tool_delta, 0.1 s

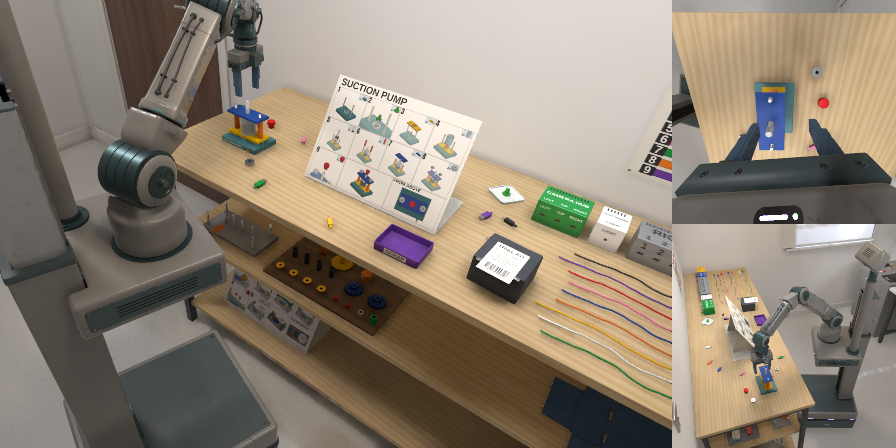R -229 582 1383, 0 100 0, 50 0 87, 70. Base. Camera 751, 4 62 79, 100 -7 0

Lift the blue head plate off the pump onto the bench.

R485478499501500509500 B500500500
